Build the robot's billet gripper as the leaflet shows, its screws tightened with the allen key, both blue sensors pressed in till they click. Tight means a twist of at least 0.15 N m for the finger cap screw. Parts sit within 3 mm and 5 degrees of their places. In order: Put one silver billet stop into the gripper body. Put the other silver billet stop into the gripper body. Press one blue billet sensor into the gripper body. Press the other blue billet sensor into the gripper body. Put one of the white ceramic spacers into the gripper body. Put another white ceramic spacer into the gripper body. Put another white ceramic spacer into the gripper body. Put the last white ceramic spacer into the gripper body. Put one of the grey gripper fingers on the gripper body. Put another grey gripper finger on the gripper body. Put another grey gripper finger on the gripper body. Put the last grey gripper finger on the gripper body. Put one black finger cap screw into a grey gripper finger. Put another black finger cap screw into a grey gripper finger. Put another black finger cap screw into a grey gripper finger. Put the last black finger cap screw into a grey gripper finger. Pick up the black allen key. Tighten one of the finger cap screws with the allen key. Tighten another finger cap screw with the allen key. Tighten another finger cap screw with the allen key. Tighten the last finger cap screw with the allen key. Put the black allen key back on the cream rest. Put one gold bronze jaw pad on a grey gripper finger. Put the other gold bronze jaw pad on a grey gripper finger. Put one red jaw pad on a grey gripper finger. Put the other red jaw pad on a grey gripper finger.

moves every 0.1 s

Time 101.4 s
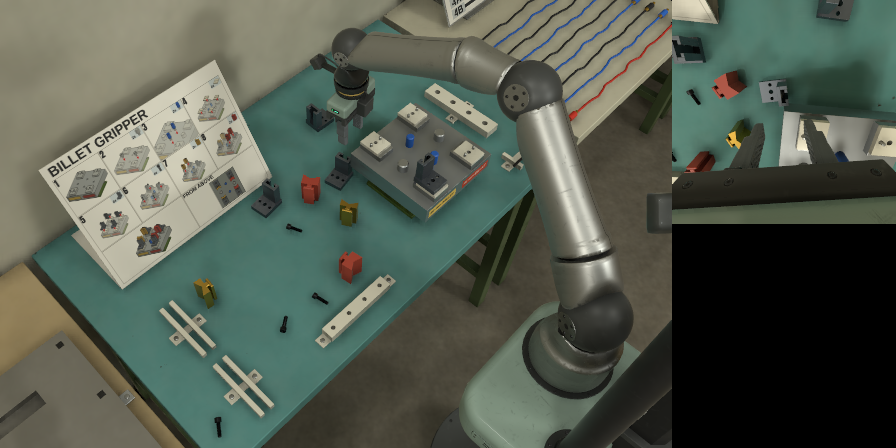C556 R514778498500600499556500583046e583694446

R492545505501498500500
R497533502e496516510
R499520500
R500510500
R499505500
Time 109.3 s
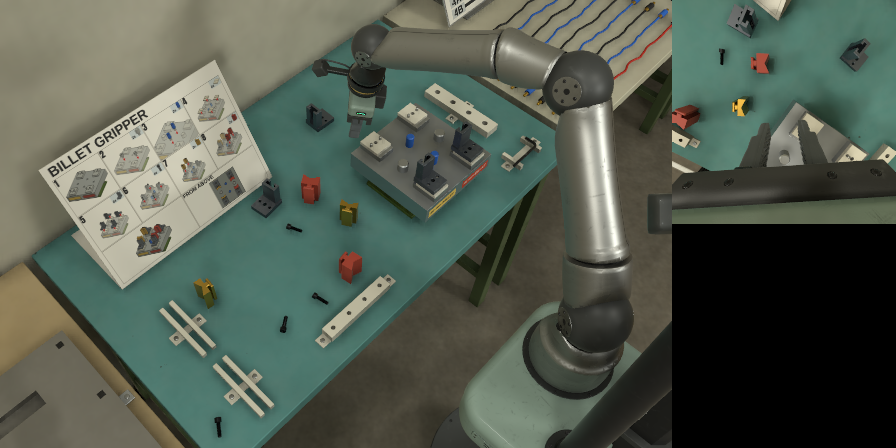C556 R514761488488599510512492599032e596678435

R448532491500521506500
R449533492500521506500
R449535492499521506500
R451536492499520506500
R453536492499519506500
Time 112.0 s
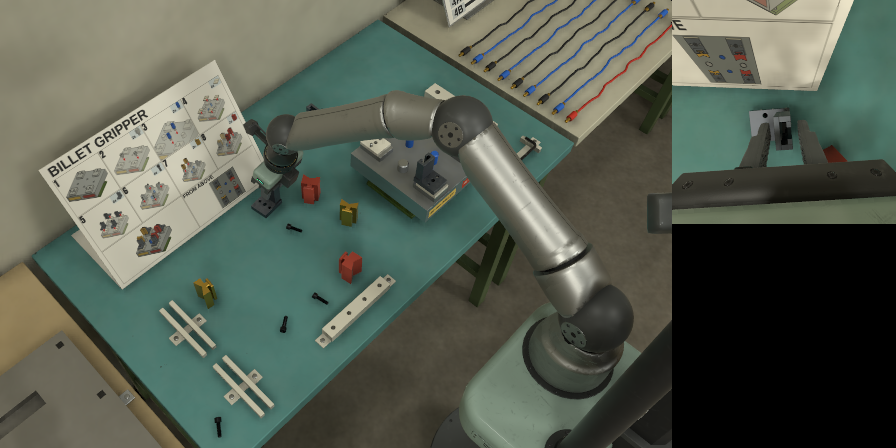C556 R471803480479597516561500579032e559706440

hold
hold
hold
hold
hold
R501491500500501500500
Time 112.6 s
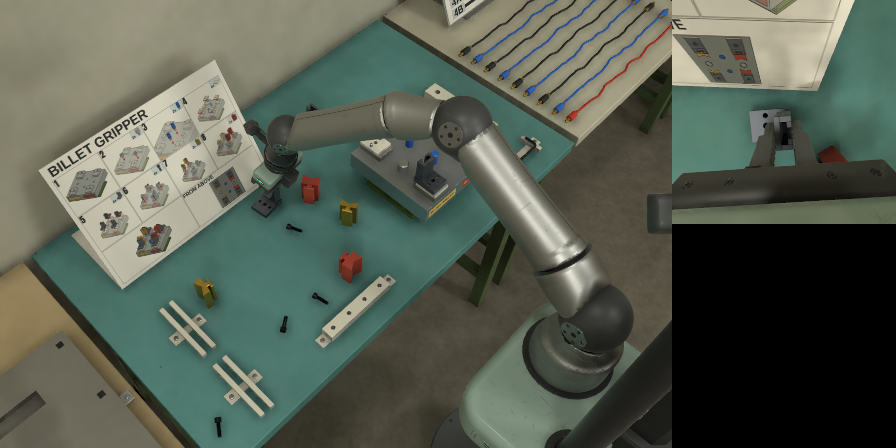C556 R471803480480597516561500579018e559706440

R503481500499503499500
R509469502498511499500
R518463505497520499500
R527462507496527499500
R533466508496531498500
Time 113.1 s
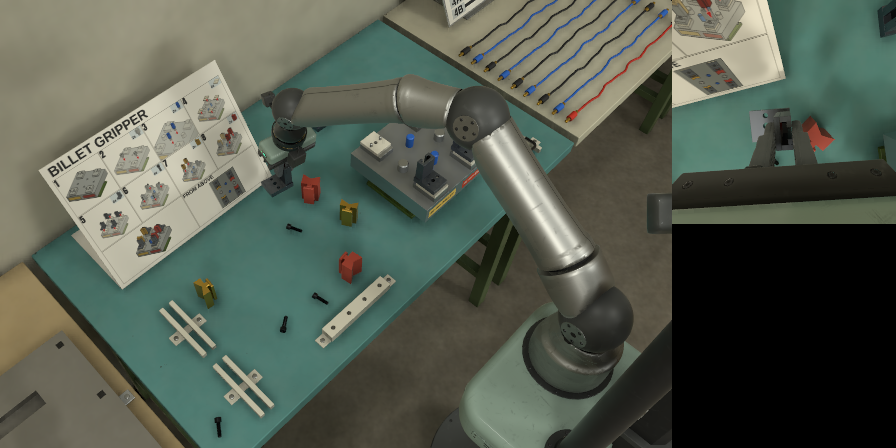C556 R481786483488598516584502554018e563697436

R537471509497533498500
R539474510498534498500
R542477510499534498500e515481491
R543480511500533498500
R544482511501533498500
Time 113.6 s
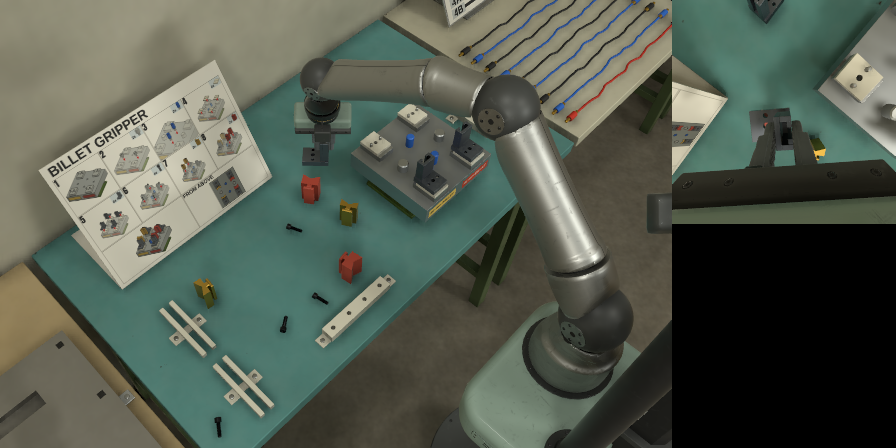C556 R504773488502598517600499492018e571685430

R544484511502534498500
R545487511503533499500
R545490511504532499500
R543494511504529498500
R538500509504524498500
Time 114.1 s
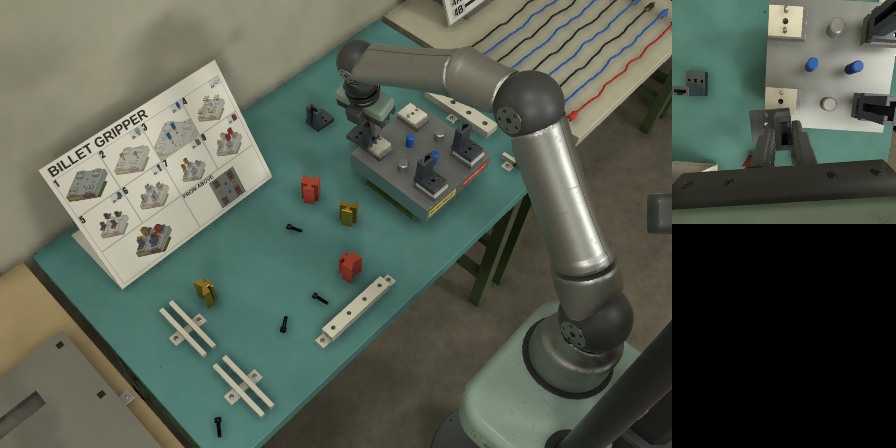C556 R528768495516597518578499437018e577678424

R527506506503515499500
R514509503501506500500
R505506502500502500500
R502502501
R500499500501500500500
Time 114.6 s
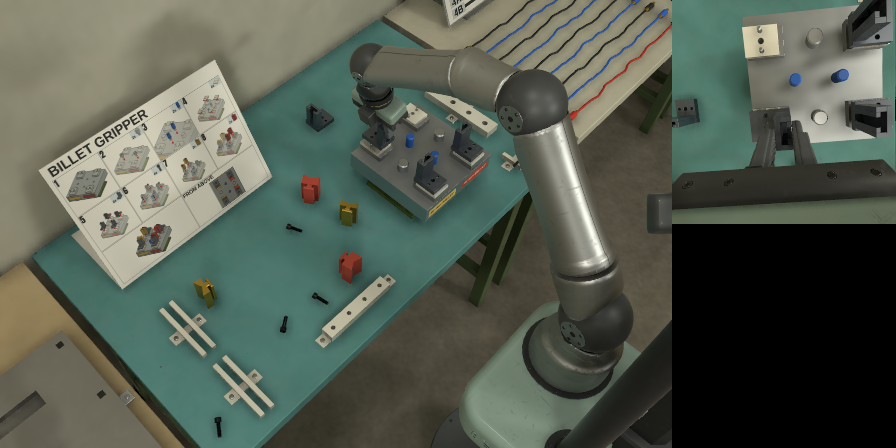C556 R534772496518597518571499429018e578677424

R500499500
hold
hold
R500502499
R499504499
R499505499
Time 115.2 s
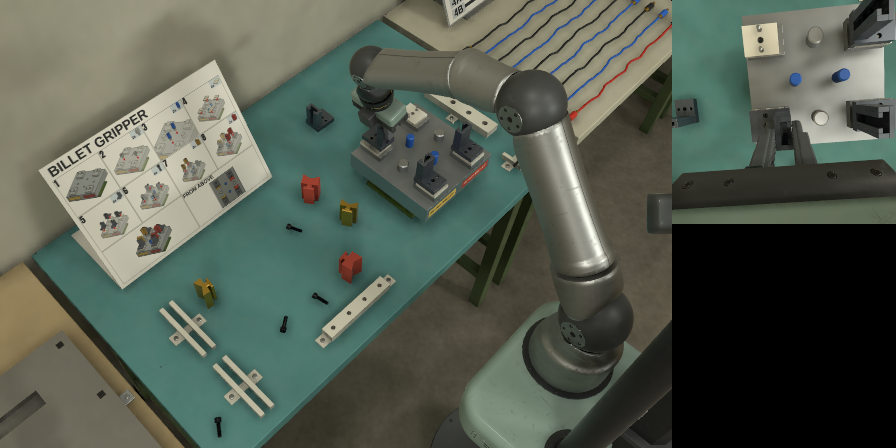C556 R534773496518597518571500429018e577677424

R500505500
R501505500
R500505500
R500503500
hold
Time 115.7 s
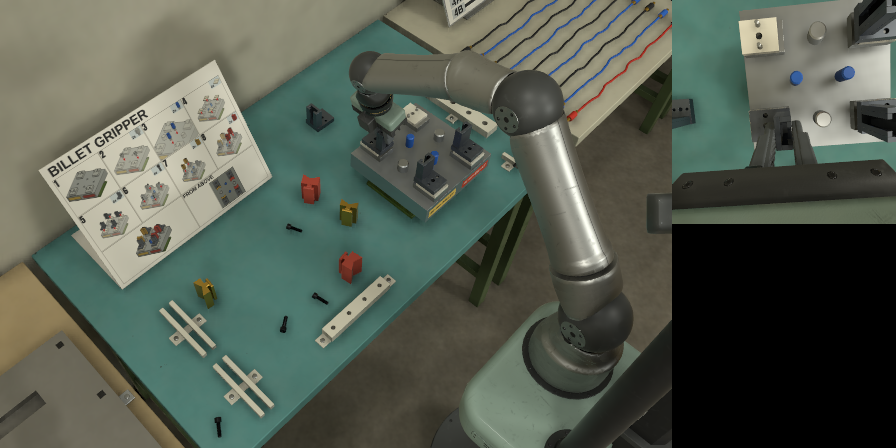C556 R534776496518597518571500430018e577678425

R500499500
hold
R500500500500500500510
hold
hold
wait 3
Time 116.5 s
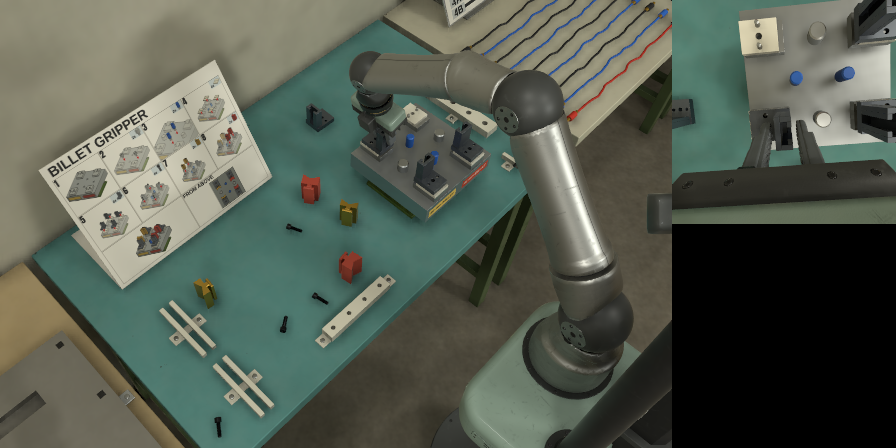C556 R534776496518597518571500429028e577678425

R500491500500499500504
R499481500500498500500
R499469500500494501500e513490494
R499460500500488502500
R498450503500480503500
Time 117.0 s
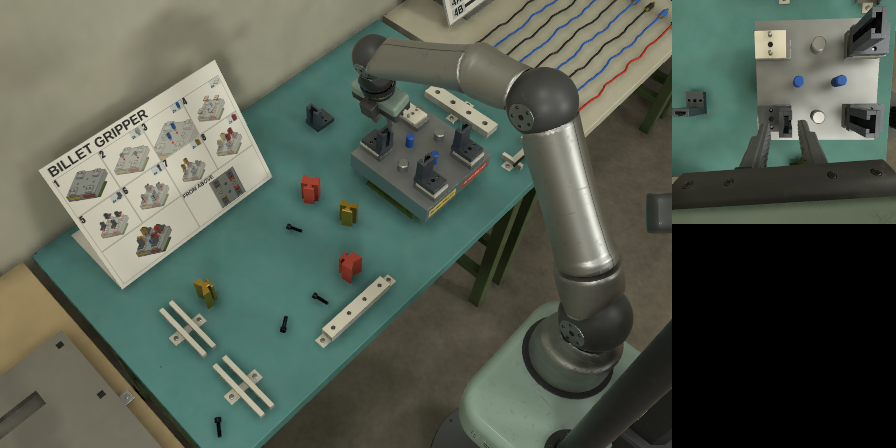C556 R533766496516597520576501435032e582674422

R492447507500474503500
R482460518501472503500
R473479529502471503500
R468507535503471503500
R468530535504472502500
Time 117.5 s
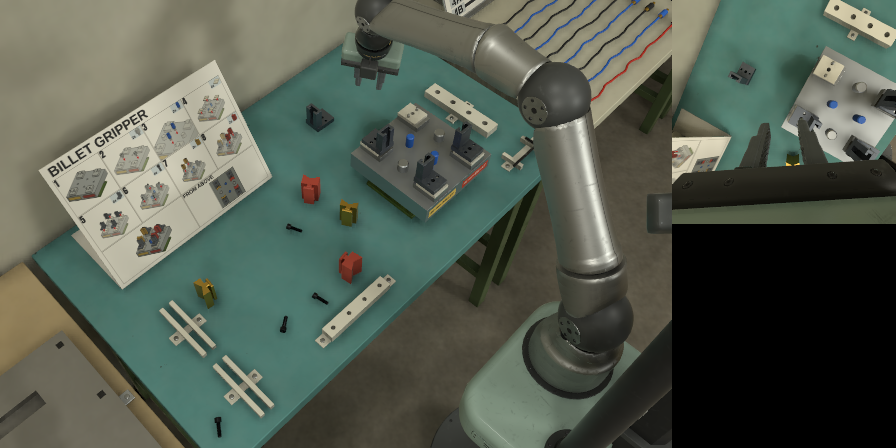C556 R522747507497596526599507486032e584676426

R468541534506472502500
R469544532507471502500
R471545531509472502500
R471547530510472502500
R472547529510472501500e497538531
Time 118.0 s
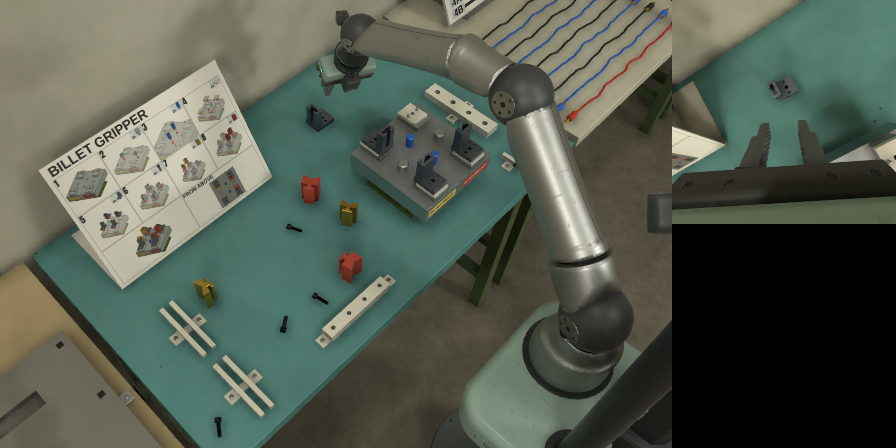C556 R506771525478592532592508540032e579693443

R474546528511474501500e497541530
R477543524510479501500
R481538519508485501500
R488528512505492501500
R494519505502497500500
